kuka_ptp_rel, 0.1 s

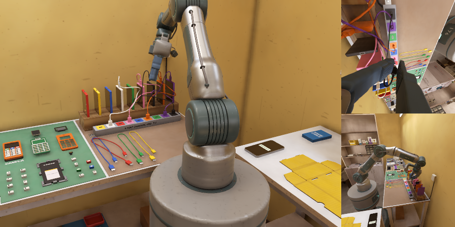R joints -5 41 70 17 88 -88, 604 123 209, -35 26 -90, -94 -4 35, 11. Torso joints 171. Base. Camera -764 212 622, 91 -11 -39, -11 -99 3

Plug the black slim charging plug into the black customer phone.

PTP_REL {A1 0.20, A2 0.60, A3 -1.90, A4 0.10, A5 -0.06, A6 -3.51}
GRIP(8.3)
